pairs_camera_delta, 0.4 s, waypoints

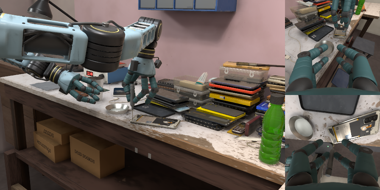R -18 10 994, -17 96 23, 77 28 -57, 44, tips 19 -30 131, 19 30 131, -19 10 129, -19 -14 131. L -161 0 1065, 89 46 -3, -17 27 -95, 20, tips 19 18 131, 19 -18 131, -19 -18 131, -19 18 131. Camera 1070, 1 -96 -27

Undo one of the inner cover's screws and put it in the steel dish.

R: position x=-10 y=+0 z=+5 rotation rx=+0.6 ry=-31.8 rz=-9.5 grip=+1 index index_x=+0 index_y=+0 index_z=+0 middle middle_x=+0 middle_y=-15 middle_z=-7 ring ring_x=+0 ring_y=+18 ring_z=-8 | L: position x=+0 y=+0 z=+0 grip=-1 thumb thumb_x=+0 thumb_y=+0 thumb_z=-1 index index_x=+0 index_y=+0 index_z=-1 middle middle_x=+0 middle_y=+0 middle_z=-1 ring ring_x=+0 ring_y=+1 ring_z=-1
